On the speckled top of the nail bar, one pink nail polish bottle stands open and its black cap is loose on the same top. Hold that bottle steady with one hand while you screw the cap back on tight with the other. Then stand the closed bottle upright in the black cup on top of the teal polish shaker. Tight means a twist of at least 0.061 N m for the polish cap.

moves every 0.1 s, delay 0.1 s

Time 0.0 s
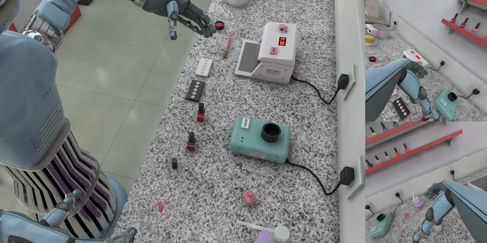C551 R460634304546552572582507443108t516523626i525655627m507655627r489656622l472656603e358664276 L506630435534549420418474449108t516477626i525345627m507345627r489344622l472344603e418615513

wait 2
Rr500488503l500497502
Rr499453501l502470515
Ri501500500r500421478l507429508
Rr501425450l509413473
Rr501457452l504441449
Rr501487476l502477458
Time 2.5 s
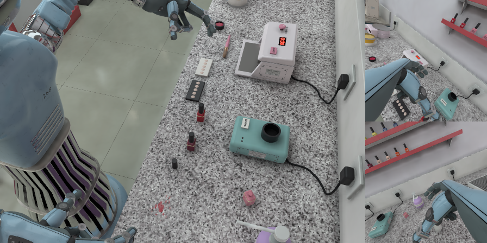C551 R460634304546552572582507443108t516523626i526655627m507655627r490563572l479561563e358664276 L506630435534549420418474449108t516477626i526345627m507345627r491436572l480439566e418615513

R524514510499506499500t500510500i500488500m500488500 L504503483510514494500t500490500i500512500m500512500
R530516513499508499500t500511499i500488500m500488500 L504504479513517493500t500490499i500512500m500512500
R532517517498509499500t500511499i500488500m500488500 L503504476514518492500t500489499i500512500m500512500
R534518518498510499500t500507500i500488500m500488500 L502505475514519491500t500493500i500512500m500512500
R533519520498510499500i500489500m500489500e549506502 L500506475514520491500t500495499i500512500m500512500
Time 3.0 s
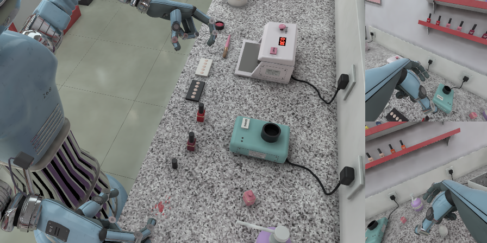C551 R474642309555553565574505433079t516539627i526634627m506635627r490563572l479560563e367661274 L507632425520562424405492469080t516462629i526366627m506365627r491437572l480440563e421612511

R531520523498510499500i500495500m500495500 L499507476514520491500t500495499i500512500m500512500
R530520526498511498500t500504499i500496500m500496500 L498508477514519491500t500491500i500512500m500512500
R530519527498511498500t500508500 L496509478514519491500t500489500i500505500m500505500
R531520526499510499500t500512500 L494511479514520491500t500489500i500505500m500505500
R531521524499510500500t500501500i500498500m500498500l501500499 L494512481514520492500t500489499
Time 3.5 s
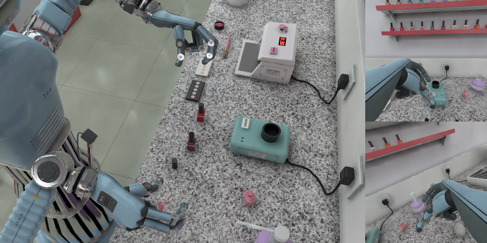C551 R492653322568553551559501420063t516545628i526624627m506624627r490563572l479560563e397669280 L505637413506579439401513508052t516451628i526383627m506383627r491437572l480440563e426609508

R531521523498511499500t500505501i499494500m500494500r500500497l501500497 L493514482514519492500t500489499
R531522523497511499500t500502500i500498500m500499500r500500499l501500499e538511535 L492516483513519491500t500498500i500503500m500502500r499500499l500500499
R532523520498512499500t500510500i500497500m500497500r500500497l501500498e534508535 L492517485513520491500t500494500i499506499m500506499r499500496l501500497
R532524516498512498500t500502499i500503500m500503500r500500502l501500501e529508535 L492519488514520492500t500497500i500501500m500501500r499500500l501500499
R533526512498511499500t500501499i500503500e524507534 L492522489515519491500t500492499i500502499m500503499r500500498l501500497
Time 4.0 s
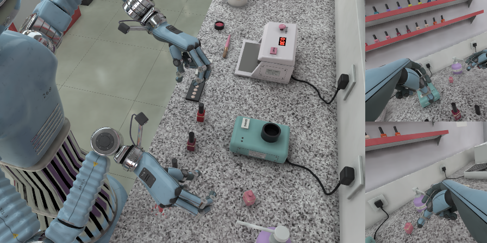C551 R511665333578553533541497409050t516554628i525620627m506621627r490563570l479561562e420676299 L501646404501592462415521548036t516440628i526388627m506387627r490437570l479440562e431605504

R533526509499510499500e521505532 L492523490514519491500t500499499i500496500m500497500r500500502l501500501
R532524507499507499500e517502526 L492524492514519492500
R530522505t500499500 L492525495513518492500t500502500i500497501
R525518503 L496523495510514494500
R519515500 L502521494505508496500e512492487
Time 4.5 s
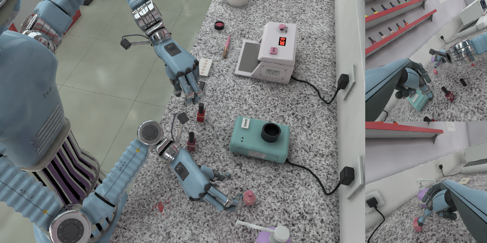C551 R529679339583553519526493404051t516556628i525623627m506623627r491563572l479560563e431678316 L498660400507599487442515580033t516435627i525386627m506386627r491437571l479440563e436603500

R512510498 L503515496502503498500
R505504498 L501506498
hold
hold
hold
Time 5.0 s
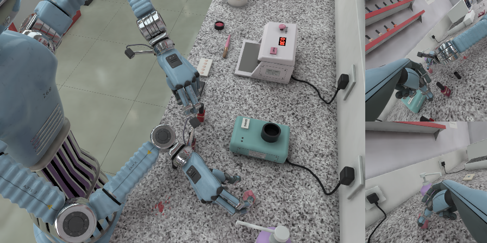C551 R535683339583553519527493404051t516555628i525623627m506623627r491563572l479560563e432678319 L498667399510599491448513585034t516436627i525385628m506386627r491437571l479440563e440601496

hold
R503507498500499500500t500501500
R508514497t500503500i500498500m500498500r500500499l501500499
R510517499500499500500i500497500m500497500r500501500l501500500
R510517501500499500500t500504500r500500499l501500499
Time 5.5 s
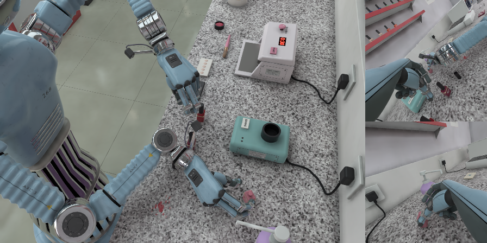C551 R537687338583553520528493404050t516556628i525623627m506623627r491563572l479560563e432679319 L498667399510599491448513585034t516436627i525385628m506386627r491437571l479440563e440601496

R508514502t500499500i501500500m501500500r500500501l501500500
R506510502t500500499i500499500m501500500
R503504501t500499500i500499500e503498500
Ri499500500e502497498
L500499500
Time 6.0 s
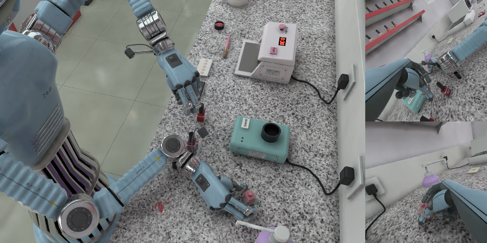C551 R541693339583553521528493404045t516559627i526620627m507621627r491563572l480560563e433680322 L498667399510599491448513585034t516436627i525385628m506386627r491437571l479440563e440601496

R500500500
hold
Rt500505499i501495500m499495500
hold
Rt500505499i500495500m500495500
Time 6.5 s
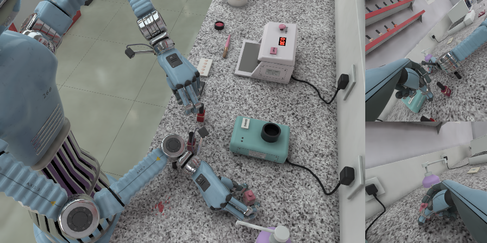C551 R541693339582553521528493404045t516558627i525619627m507620627r491563572l480560563e433679322 L499666399510599491448513585034t516436627i525385628m506386627r491437571l479440563e440601496

Rt500505499i500495500m500495500
Rt500505499i500495500m500495500
Rt500503501i500495500m500495500
Rt500502500i500499500m500499500r500500499
Rt500506499i499497499m500497499r500500497l500500497
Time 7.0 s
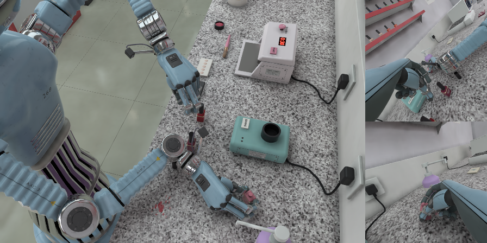C551 R541693339582553521528493404030t516567627i526612628m507613628r491563572l480560563e433679322 L499666399510599491448513585034t516436627i525385628m506386627r491437571l479440563e440601496

Rt500511498i499495499m500494498r500499496l501500496
Ri499493499r500500496
R498499500500499500500t501511498i499491499m500491498r499500496l501500496
R493495501500497500500r499500496
R487491501500493500500r499500496l501500497
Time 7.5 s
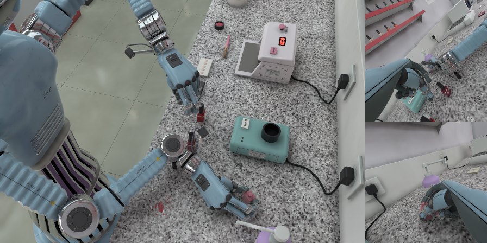C551 R541693339582553521529493405026t516570626i525612628m507613627r491562567l480561558e433679321 L499666399510599491448513585034t516436627i525385628m506386627r491437571l479440563e440601496

R481490500500485500500i499491498r500500496l500500497
R477492500500477500500
R474494500501472500500t501511498m499491498r500500496l500500497e461492445
R472496501501470500500e459483445
R471497503500470500500r499501498l501501497e460477450
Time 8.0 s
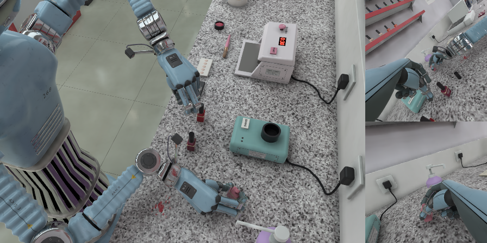C551 R530689341571553547558494419024t516570626i525609627m507612628r491562562l479561554e419679301 L499666399510599491448513585034t516436627i525385628m506386627r491437571l479440563e440601496

R471497504500470499500e463470456
R472498503500469500500m500491497r499502499l500501498
R472500503500469500500
R473500503501470500500
R474500504501470500500r500502499
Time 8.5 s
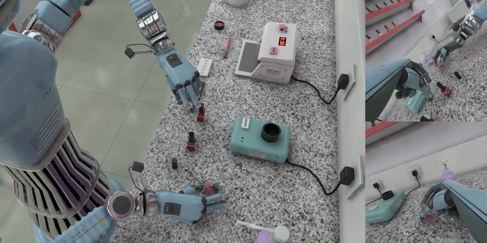C551 R512689344534553577593493464023t516571626i525609627m506612628r490563559l478562551e400663279 L499666399510599491448513585034t516436627i525385628m506386627r491437571l479440563e440601496

R474500504500470500500
R474501503500471500500
R476502502500473500500e515467500
R478505503500476501500e514482503
R481508503499486501500
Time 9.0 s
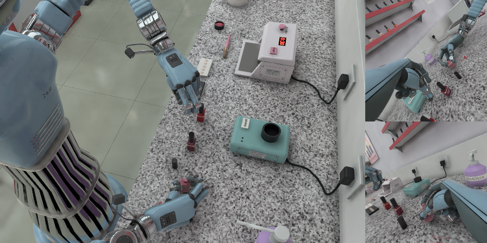C551 R496690347489552584598493517023t516571627i525609627m506612628r490565558l478562550e403640274 L499666399510599491448513585034t516436627i525385628m506386627r491437571l479440563e440601496

R486508502499495500500
R492506501t500508498i499495500m500492498
Rt500509498i499494500m500491498
R498506500m500490498
hold
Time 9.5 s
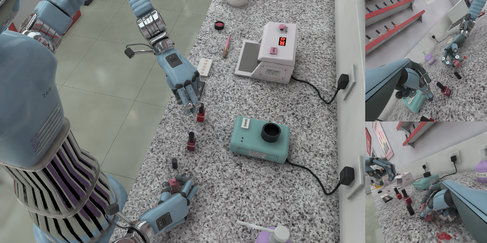C551 R490692348479553582595492530024t516571626i526610627m506613627r490565558l478562550e403640274 L499666399510599491448513585034t516436627i525385628m506386627r491437571l479440563e440601496

R499505501t500507498i499495499m500492498
R500503501t500502500i500498500m500497500 L500500500
R502500501t500499500i500501500m500501500
Rt500497500i500504500m500503500
Rt500495500i500506500m500505500
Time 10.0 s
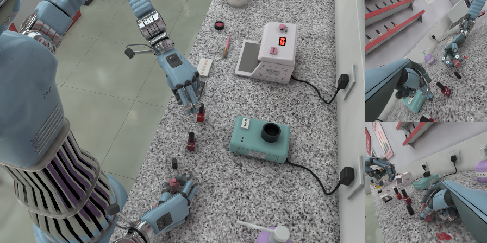C551 R490692348478553582595493530025t516570627i526610627m507613628r490565558l478562550e403639274 L499667399510599491448513585034t516436627i525385628m506386627r491437571l479440563e440601496

R501502499500498501500t500489501i499510501m500508500r500499506l501499505
R501504498500496501500t500491501i499509501m500508499r500499505l501499504
R501504497i499507501m500506499r500499509l501499508
R501504497i499503500m500503499l501500503
Rm500498500r500501505l501500502
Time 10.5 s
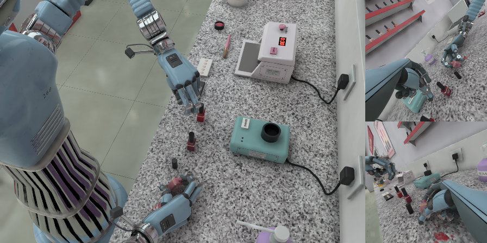C551 R490693347475552581594494533047t516559627i526622628m507624627r491563564l479561556e405639275 L499666399510599491448513585034t516436627i525385628m506386627r491437571l479440563e440601496

Ri500499499m500495500r500500503l501500502
Ri500498500r500500503
Ri500498500l501500502
Ri500497500r500500502l501500502
Rl501500502
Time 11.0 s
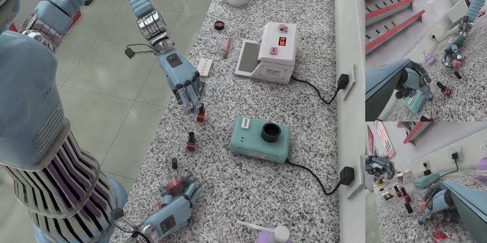C551 R490694347475553581594494533046t516559627i525622627m507620627r491563570l479561560e405640275 L499666399510599491448513585034t516436627i525385628m506386627r491437571l479440563e440601496

Rl501500502
hold
hold
hold
Ri499508500
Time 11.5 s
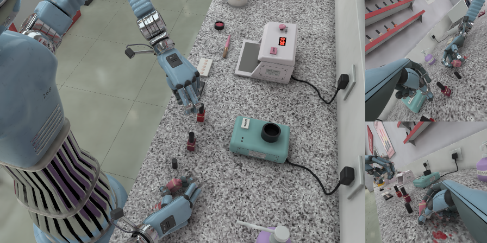C551 R490694347475553581594494533044t516559627i525620627m507620627r491563572l480561562e405640275 L499666399510599491448513585034t516436627i525385628m506386627r491437571l479440563e440601496

hold
Ri499508500
Ri500508499
hold
Ri501505500
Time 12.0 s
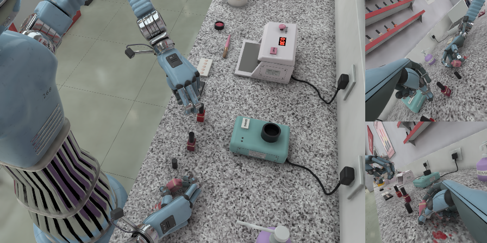C551 R490694347475553581594494533049t516559627i524630627m507620627r491563572l480561562e405639275 L499666399510599491448513585034t516436627i525385628m506386627r491437571l479440563e440601496

Ri500503501
Ri500503501
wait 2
R498499500
R497499500
R497498499
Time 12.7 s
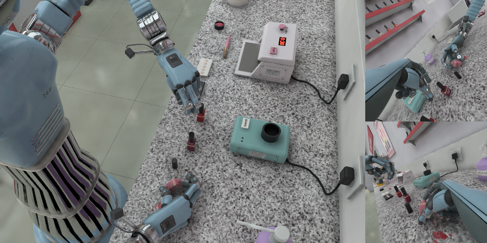C551 R490694347475553581594494533053t516559627i525636628m507620627r491563572l480561562e405639275 L499666399510599491448513585034t516436627i525385628m506386627r491437571l479440563e440601496

R497498499
R497498500
R497499499
R497500499
R497500499
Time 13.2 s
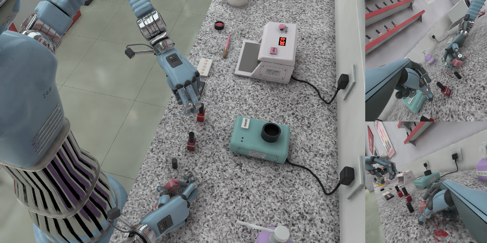C551 R489693347475553581594494533053t516559627i525636628m507620627r491563572l480561562e404639274 L499666399510599491448513585034t516436627i525385628m506386627r491437571l479440563e440601496

R497500500
R497501500
R498502500
R498502500
hold
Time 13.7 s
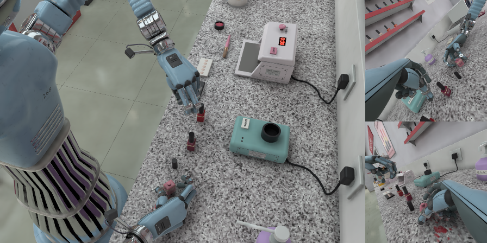C551 R487693346475553581594494533053t516559627i525636628m507620627r491563572l480561562e403639274 L499666399510599491448513585034t516436627i525385628m506386627r491437571l479440563e440601496

hold
hold
hold
L500499502
L502498506501499499500
L505496512502497498500
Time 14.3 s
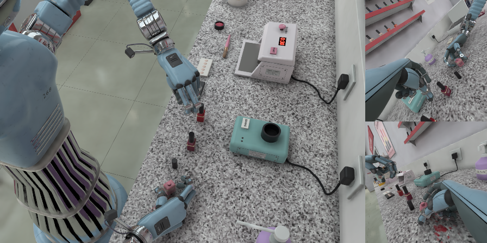C551 R487694346475553581594494533053t516559627i525636628m507620627r491563572l480561562e403639274 L499666399510599492448512584034t516436627i525385628m506386627r491437571l479440563e440601496

L508493518502495498500
L509492524502494497500
L510492529502493497500
L510491531502491497500
L509492532502490497500
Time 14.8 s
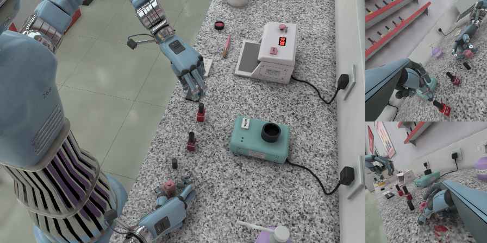C551 R487694346475552581594494533053t516559627i525636628m507620627r491563572l480561562e403639274 L504662412516599497439512579034t516436627i525385628m506386627r491437571l479440563e433604502

L508494532501490497500e483522518
L506497529500491498500e486531517
L505500524499492500500e491539515
L503505517498493501500e496544511
L502508507497494501500e502547506
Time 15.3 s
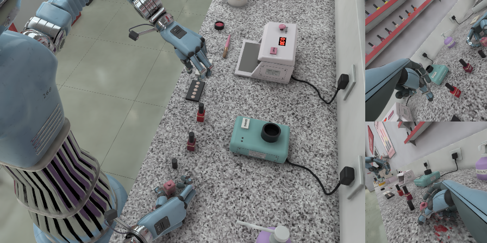C551 R487694346475553581594494533053t516559627i525636628m507620627r491563572l480561562e403639274 L508661428519598499427514567034t516436627i525385628m506386627r491437571l479440563e425619512

Re500500500 L500510497497496503500e509549500
L499511487496499504500e516549493
L498511477496502503500e521546487
L496510468497504503500e526544481
L493506460498506502500e531539474
